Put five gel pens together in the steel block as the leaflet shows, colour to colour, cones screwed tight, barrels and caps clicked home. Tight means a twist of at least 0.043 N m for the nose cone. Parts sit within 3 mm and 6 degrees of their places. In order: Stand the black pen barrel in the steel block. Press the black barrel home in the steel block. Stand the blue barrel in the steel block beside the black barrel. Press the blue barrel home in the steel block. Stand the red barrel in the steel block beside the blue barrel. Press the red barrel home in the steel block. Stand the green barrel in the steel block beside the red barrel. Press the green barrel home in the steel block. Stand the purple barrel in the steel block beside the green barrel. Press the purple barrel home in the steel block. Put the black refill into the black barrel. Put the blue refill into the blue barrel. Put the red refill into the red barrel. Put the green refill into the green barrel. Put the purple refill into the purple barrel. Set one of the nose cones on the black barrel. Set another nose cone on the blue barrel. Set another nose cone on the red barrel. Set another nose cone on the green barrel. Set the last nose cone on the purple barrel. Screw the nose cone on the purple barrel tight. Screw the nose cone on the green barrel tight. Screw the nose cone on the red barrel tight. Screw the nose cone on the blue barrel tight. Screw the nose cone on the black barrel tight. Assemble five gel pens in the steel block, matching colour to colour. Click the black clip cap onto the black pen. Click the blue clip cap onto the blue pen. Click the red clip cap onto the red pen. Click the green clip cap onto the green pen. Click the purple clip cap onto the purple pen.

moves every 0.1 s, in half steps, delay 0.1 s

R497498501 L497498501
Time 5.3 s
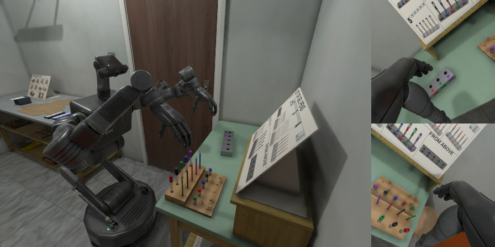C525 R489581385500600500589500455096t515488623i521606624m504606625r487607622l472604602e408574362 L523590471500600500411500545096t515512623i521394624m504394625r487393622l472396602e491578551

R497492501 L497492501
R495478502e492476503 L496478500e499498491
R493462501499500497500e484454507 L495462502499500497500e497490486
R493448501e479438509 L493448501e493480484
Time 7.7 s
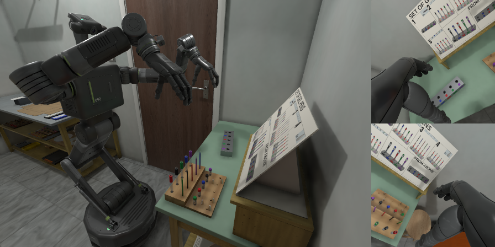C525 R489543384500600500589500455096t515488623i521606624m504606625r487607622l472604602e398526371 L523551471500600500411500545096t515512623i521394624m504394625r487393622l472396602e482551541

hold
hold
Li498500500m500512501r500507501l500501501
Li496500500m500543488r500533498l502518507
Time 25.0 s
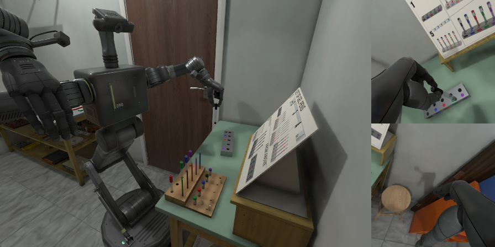C525 R431542335500600500579500439096t515488623i521606624m504606625r487607622l472604602e348540342 L540576465506600498404507528000t516463624i516441625m507455563r490457556l478458551e518535549

L568534593
L568538593
L566540592
L567542590
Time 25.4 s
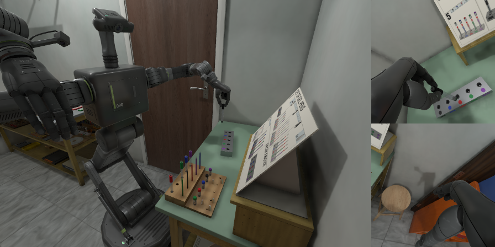C525 R430542335500600500579500439096t515488623i521606624m504606625r487607622l472604602e348540342 L553583483506600498404507528000t516463624i516441625m507455563r490457556l478458551e506546565

L566544587
L564548587t501489496i502511496e454524529
L560550581
L554550569
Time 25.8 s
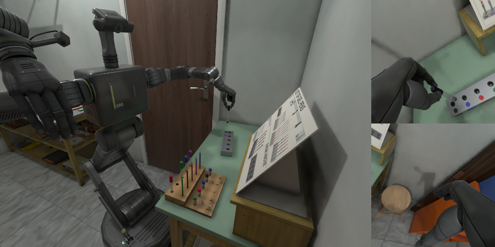C525 R430542336500600500579500439096t515488623i521606624m504606625r487607622l472604602e348540342 L567594503506600498404507528000t515463624i516441625m507455563r490457556l478458551e494552574

L538548550
L518544525
L505530504
hold
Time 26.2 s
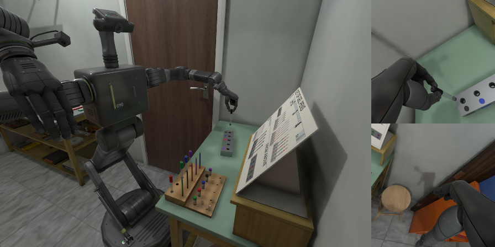C525 R431542336500600500579500439096t515488623i521606624m504606625r487607622l472604602e348540342 L572603510506600498404507528000t515464624i516441625m507455563r490457556l478458551e492552575

L500502496
hold
hold
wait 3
L502498496
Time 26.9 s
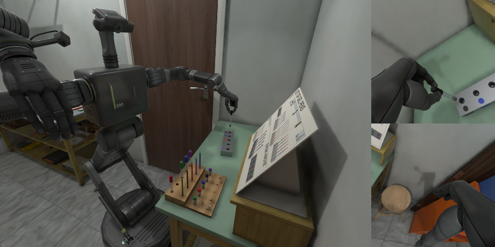C525 R431542336500600500579500439096t515488623i521606624m504606625r487607622l472604602e348540342 L572603510507600498404507528000t515464624i516441625m507455563r490457556l478458551e492552575

hold
hold
hold
L500522496
L499542491
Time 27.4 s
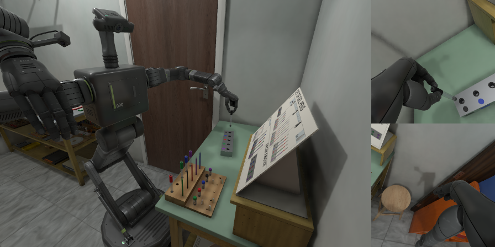C525 R431542336500600500579500439096t515488623i521606624m504606625r487607622l472604602e348540342 L572603509507600498404507528000t515464624i516441625m507455563r490457556l478458551e492552575

L499550493
L500540496
L500530500
L501518498
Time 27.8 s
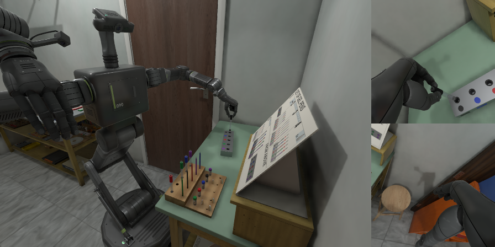C525 R431542336500600500579500439096t515488623i521606624m504606625r487607622l472604602e348540342 L572612508506600498404507528000t515464624i516441625m507455563r490457556l478458551e494551574

L500510500
L501508498
L501510498
L503512497502500501500
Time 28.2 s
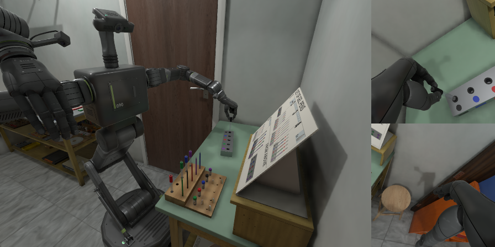C525 R430542336500600500579500439096t515488623i521606624m504606625r487607622l472604602e348540342 L572615508507600498404507528000t515464624i516441625m507455563r490457556l478458551e494551574

L503508497
L502502496502500501500
hold
hold
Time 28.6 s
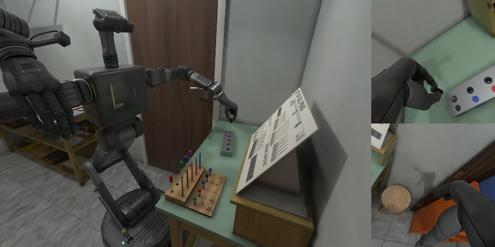C525 R431542336500600500579500439096t515488623i521606624m504606625r487607622l472604602e348540342 L572617508506600499404506528000t515463624i516441625m507455563r490457556l478458551e496551573

L500500500
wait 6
Lt501494498i501505498
Lt500500501i500501500
Lt500501500i500499500
Lt500501500i500499500
Lt500502499i499498500
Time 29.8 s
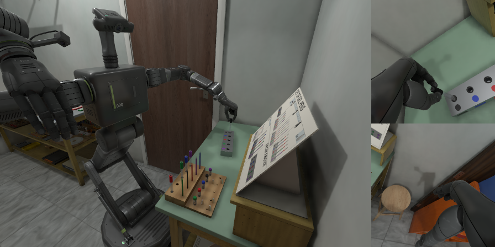C525 R430542336500600500579500439096t515488623i521606624m504606625r487607622l472604602e348540342 L572617508506600499404506528002t515465625i516440625m507455563r490457556l478458551e495551573

Lt500503500i499497500
Lt500507500i499494500m500502503r500501504l500502503
Li500496500m500502505l500501503
Lm500501508r500502507l501502506
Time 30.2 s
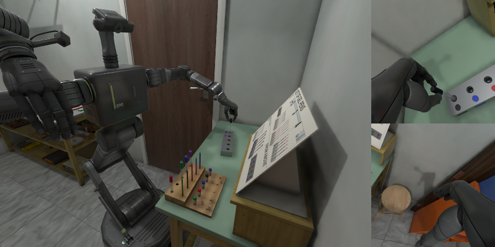C525 R431542336500600500579500439096t515488623i521606624m504606625r487607622l472604602e348540342 L572617508506600499404506528009t515470625i515435625m507456564r490458558l478459552e495551573

Ll501500504
L501492498m500500504r500499503l500500503
L501478498m500500502r500500502l500500502
L498464499m500500502r500500502
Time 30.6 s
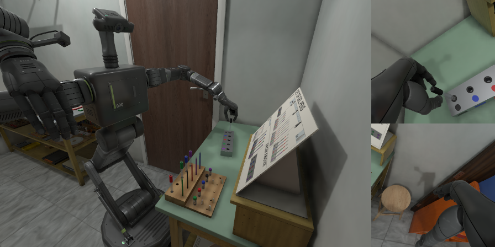C525 R431542336500600500579500439096t515488623i521606624m504606625r487607622l472604602e348540342 L572616508506600499404506528012t515472624i515434625m507457571r490459563l478460557e495551573

L496456500m499500502
L488462504r500501501l500500501e481510510
L475478507m500499501e475516514
L475494509
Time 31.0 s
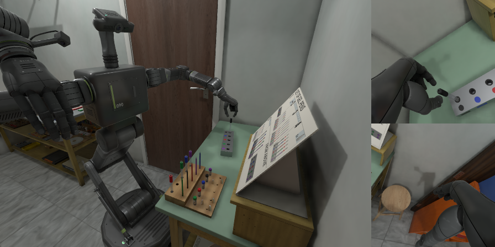C525 R431542336500600500579500439096t515488623i521606624m504606625r487607622l472604602e348540342 L571609509506600499404506528012t515473624i515434625m506457573r490459565l478460558e493551575

L485504505l501501501
L496504500m500500501
L501504498
hold
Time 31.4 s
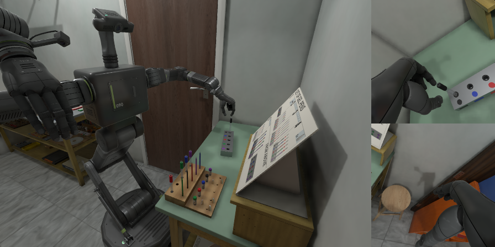C525 R430542336500600500579500439096t515488623i521606624m504606625r487607622l472604602e348540342 L568609510506600499404506528012t515473624i515434625m507456574r490460566l479461560e490553576

hold
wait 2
L502506496
L502514496
L501518498
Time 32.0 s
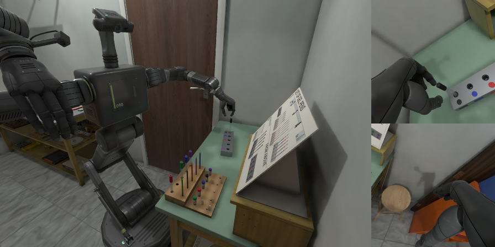C525 R430542336500600500579500439096t515488623i521606624m504606625r487607622l472604602e348540342 L568610510506600499404506528012t515473624i515434625m507457574r490460566l479461560e490553576

L502518501
L500522500
L500530500
L499532502i499499501
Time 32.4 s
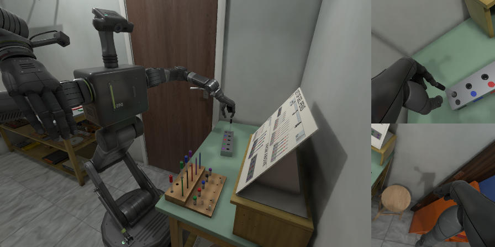C525 R430542335500600500579500439096t515488623i521606624m504606625r487607622l472604602e348540342 L568613509507600499404507528012t515473624i515435625m507457574r490460566l479461560e491553576

L498534506
L497538507i499497501
L499536508
L500530506
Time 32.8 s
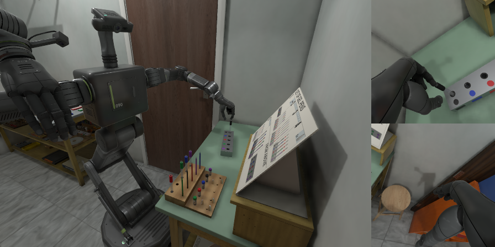C525 R430542335500600500579500439096t515488623i521606624m504606625r487607622l472604602e348540342 L568615509508600498404508528012t515473624i515435625m507457574r490460566l479461560e491552576

hold
Li500497501
hold
Li500497502
L497514507
L497488507i500496502
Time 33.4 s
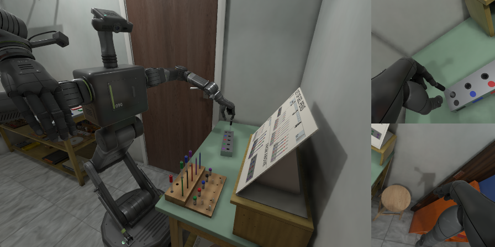C525 R430542335500600500579500439096t515488623i521606624m504606625r487607622l472604602e349540342 L568616509509600498405510528012t515473624i515435625m507456575r490460566l479461560e491552576

L492460499
L486432481i499500500
L470426457i500502499e503504497
L452438433e520500489
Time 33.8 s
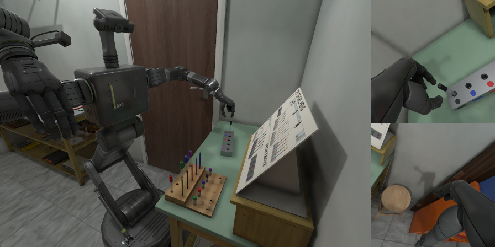C525 R431542336500600500579500439096t515488623i521606624m504606625r487607622l472604602e348540342 L567609509506600499404507528014t515473624i515431627m507456575r490460566l479461560e490552576

L439452412i500502499e537490478
L433468404e549482470
L432480401
L432488401
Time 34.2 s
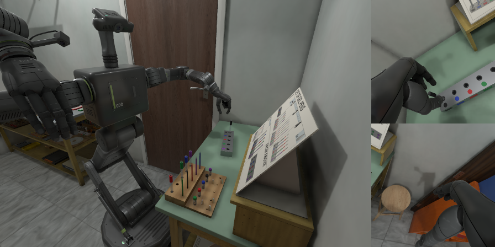C525 R430542335500600500579500439096t515488623i521606624m504606625r487607622l472604602e348540342 L554598491507600499404507528012t515473624i515434625m507456575r490460566l479461560e499550571

L429492400
L428496401
L428500401e580462405
L430504402e581458386
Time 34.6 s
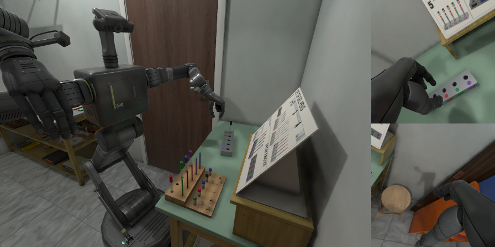C525 R430542335500600500579500439096t515488623i521606624m504606625r487607622l472604602e348540342 L541597474507600499404506528012t515473624i515434625m507456575r490460566l479461560e511545561

L430506402e577462374
L430508402497500501500e566472360
L430508402e552476351
L432510403
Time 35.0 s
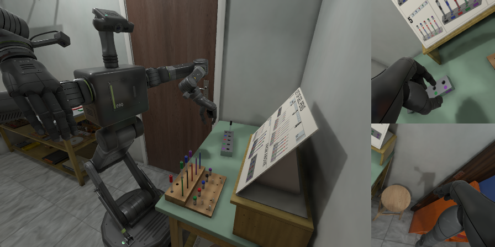C525 R431542335500600500579500439096t515488623i521606624m504606625r487607622l472604602e348540342 L526598452506600498404507528012t515473624i515434625m507456575r490460566l479461560e529536528

L429514404
L429516404
L431518405e496508347
L431522405e483508352
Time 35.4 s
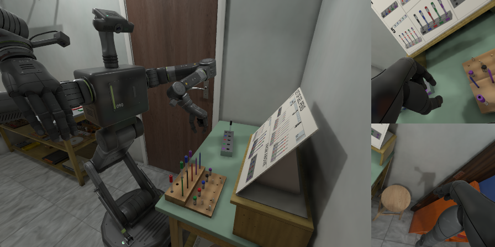C525 R431542335500600500579500439096t515488623i521606624m504606625r487607622l472604602e349540342 L512601432506600498404507528012t515473624i515434625m507456575r490460566l479461560e532537497

L434524413
L442530425
L459534447
L480536475
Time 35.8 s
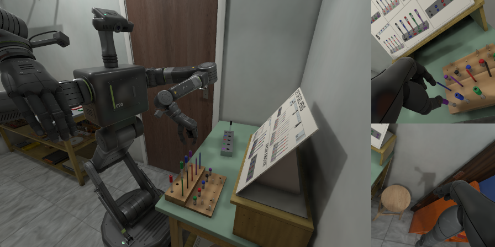C525 R430542335500600500579500439096t515488623i521606624m504606625r487607622l472604602e348539342 L501606416506600498404506528012t515473624i515434625m507456575r490460566l479461560e528540478

L497528497
hold
hold
L499498502
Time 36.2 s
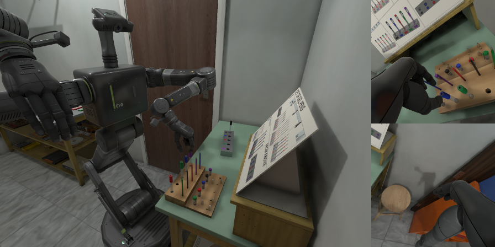C525 R431542335500600500579500439096t515488623i521606624m504606625r487607622l472604602e348539342 L498612413506600498404506528012t515473624i515434625m507456575r490460566l479461560e526544473

hold
hold
hold
hold
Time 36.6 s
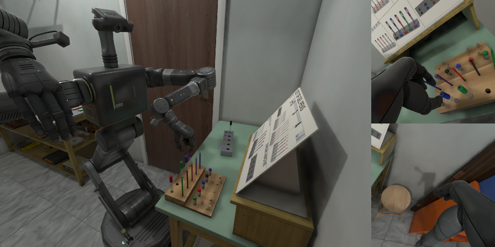C525 R431542335500600500579500439096t515488623i521606624m504606625r487607622l472604602e348539342 L498612413506600498404506528012t515473624i515434625m507456575r490460566l479461560e526544473

hold
hold
L500498504
hold
hold
L501498503
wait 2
L501522503
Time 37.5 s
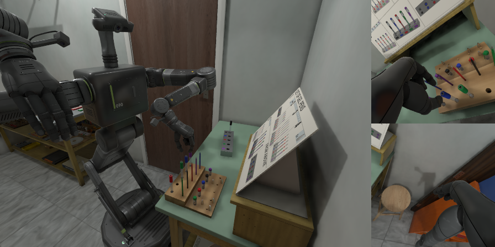C525 R431542335500600500579500439096t515488623i521606624m504606625r487607622l472604602e348539342 L498612413506600498404506528012t515473624i515434625m507456575r490460566l479461560e527544473

L503546503e497524492
L501554503e496528490
L499540502
L499522502
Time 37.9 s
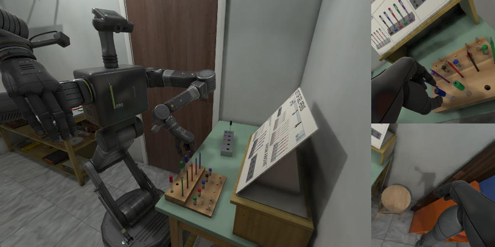C525 R431542335500600500579500439096t515488623i521606624m504606625r487607622l472604602e348540342 L498621413506600498404506528012t515473624i515434625m507456575r490460566l479461560e526549472

hold
hold
hold
Lt500495500i500505500
hold
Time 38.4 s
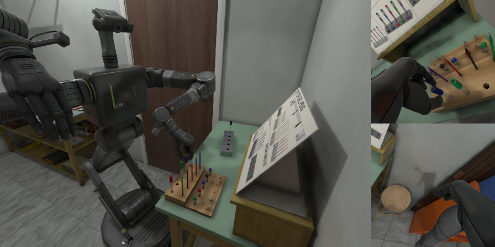C525 R431542335500600500579500439096t515488623i521606624m504606625r487607622l472604602e348540342 L498622413506600498404506528011t515472624i515435625m507456575r490460566l479461560e526550472

Lt500495500i501505500
Lt500495500i501505500
Lt500495500i501505500
Lt500495500i500505500
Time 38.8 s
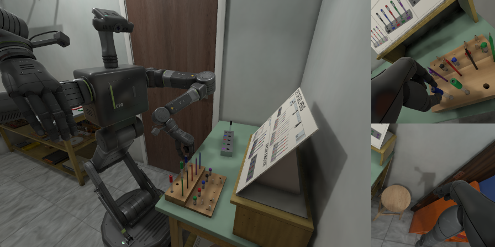C525 R431542335500600500579500439096t515488623i521606624m504606625r487607622l472604602e348540342 L498622413506600498404506528003t515466625i516440626m506456575r490460566l479461560e526550472

Lt500497499i500503499
Lt501493497i501507497m500500498r500500498l500500498
Lt501489496i502511496m500500497r500500497
Li502511496m500500497r500500497l501500497
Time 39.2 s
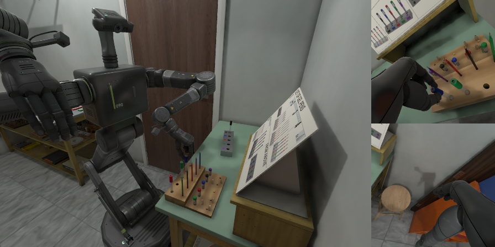C525 R431542335500600500579500439096t515488623i521606624m504606625r487607622l472604602e348540342 L498622413506600498404506528001t515465624i516442625m507456574r490460565l479461559e526550472

L501492503m500500497r500500497
L501478503t502489496m500500497r500500497l501499497
L502460501m500500497r500500497
L499446502501500498500m500500497r500500497l500500498
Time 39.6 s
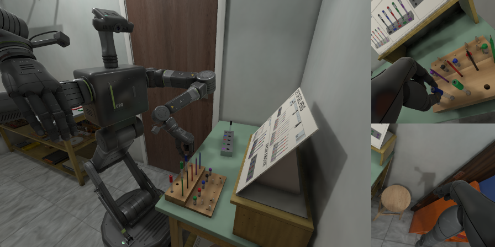C525 R431542335500600500579500439096t515488623i521606624m504606625r487607622l472604602e348540342 L498619413506600498404506528000t515465624i516442625m507456570r490460561l479460555e526549472

L501432503t502489497m500500497r500499497l500500498e502454505
L502418505
L510406513m500500497r500499498l500499498e505438526
Re497498501 L519396523e502412544
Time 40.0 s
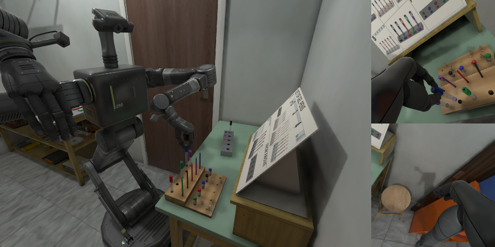C525 R430542335500600500579500439096t515488623i521606624m504606625r487607622l472604602e349540342 L499605414507600498404507528001t515465624i516443625m507456566r490459558l479460553e527541474

L531394536m500500497r499499499e504406564
L540398551e508426587
L552412564m500499498r499499499l500499499e512454609
L563428573e510474623
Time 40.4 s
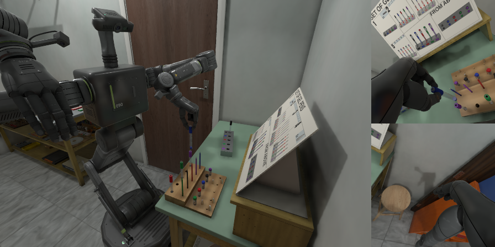C525 R430542335500600500579500439096t515488623i521606624m504606625r487607622l472604602e348539342 L505585421507600498404507528001t515465624i516442625m507456563r490459557l479459552e528525486

L571444581e506494632
L575458587r500498499e499506640
L577474592500500500500e489520643
L579484593e479530641
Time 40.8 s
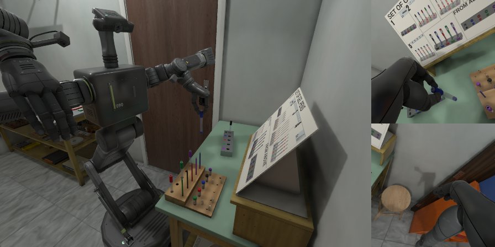C525 R431542335500600500579500439096t515488623i521606624m504606625r487607622l472604602e348539342 L519574438507600498404507528001t515465624i516442625m507455562r490457556l478458551e529523512

L579494593e472546633
L579502593e465558624
L580510591
L580518591
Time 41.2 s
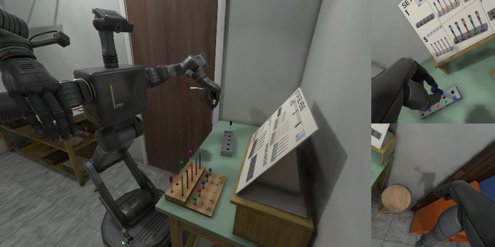C525 R430542335500600500579500439096t515488623i521606624m504606625r487607622l472604602e348539342 L534574456506600498404507528001t515465624i516442625m507455562r490457556l478458551e523531540

L580524591
L578530590
L575534587
L574540584
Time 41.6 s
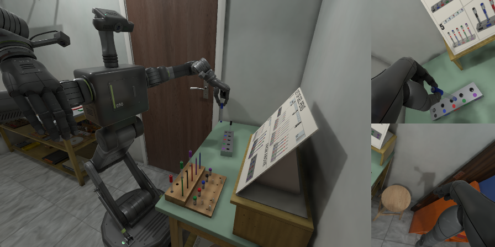C525 R431542335500600500579500439096t515488623i521606624m504606625r487607622l472604602e348539342 L550579474506600498404507528001t515465624i516442625m507455562r490457556l478458551e512542559

L572550583
L569560580
L557566567
L544570550e476514516
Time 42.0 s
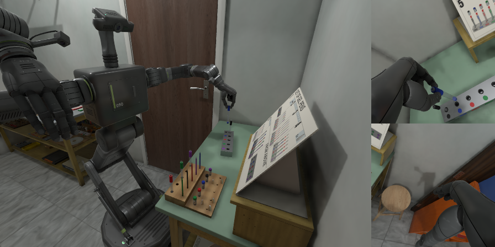C525 R430542335500600500579500439096t515488623i521606624m504606625r487607622l472604602e348539342 L564590491506600498404507528001t515465624i516442625m507455562r490457556l478458551e502547569

L529566529e486510507
L513552512e495506502
L502530501e498500499
L499514497t503489497e500500500
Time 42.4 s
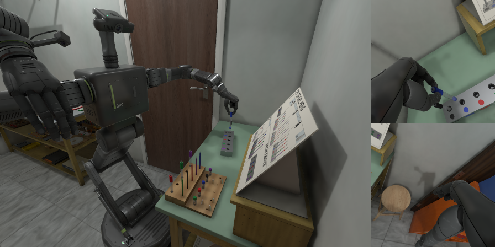C525 R431542336500600500579500439096t515488623i521606624m504606625r487607622l472604602e348540342 L569602496506600498404507528001t515465624i516442625m507455562r490457556l478458551e499549571

Le500502500
L501500498
hold
hold
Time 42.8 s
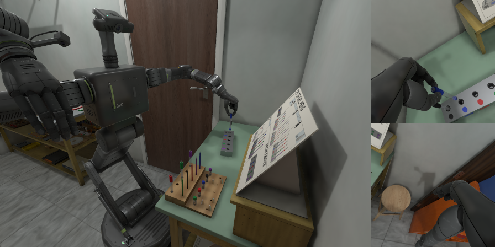C525 R431542335500600500579500439096t515488623i521606624m504606625r487607622l472604602e348540342 L569603496507600498404507528001t516465624i516442625m507455562r490457556l478458551e499549571

hold
hold
hold
L500498496
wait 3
L499522502
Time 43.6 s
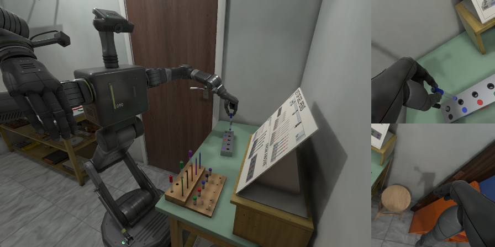C525 R431542335500600500579500439096t515488623i521606624m504606625r487607622l472604602e348540342 L568603496507600498404507528001t516465624i516442625m507455562r490457556l478458551e499549570

L500544504
L500552504
L502542501
L501530498
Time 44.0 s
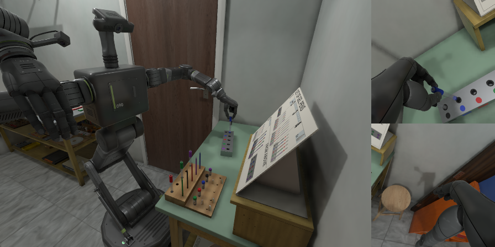C525 R430542336500600500579500439096t515488623i521606624m504606625r487607622l472604602e348540342 L568610497507600498404507528001t516465624i516442625m507455562r490457556l478458551e500549570

L499518497
L499510497
L501508498
L503508499502500501500
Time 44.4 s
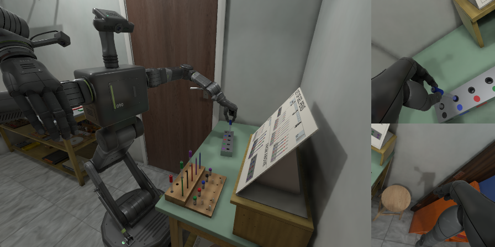C525 R431542335500600500579500439096t515488623i521606624m504606625r487607622l472604602e348540342 L568615496507600498404507528001t516465624i516442625m507455562r490457556l478458551e501549569

L503508497503500503500
L504508495503500503500
L504506495503500503500
hold
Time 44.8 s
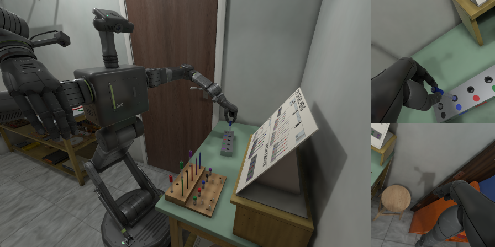C525 R431542335500600500579500439096t515488623i521606624m504606625r487607622l472604602e348540342 L569616496505600499404505528001t516465624i516442625m507455562r490457556l478458551e502549568

L501500498
L500500500
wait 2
Lt501494498i501505498
Lt500501500i500501500
Li500499500
Lt500502500i500499500
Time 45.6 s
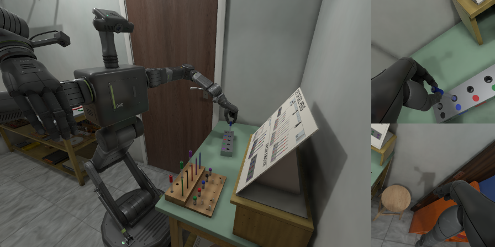C525 R431542335500600500579500439096t515488623i521606624m504606625r487607622l472604602e348540342 L569617496504600500404504528003t515466624i516442625m507455562r490457556l478458551e503549568

Lt500502500i499498500
Lt500503500i499497500
Lt500505500i499494500m500501504r500502504l500501503
hold
Li500496500m500501508r500502507l501502506
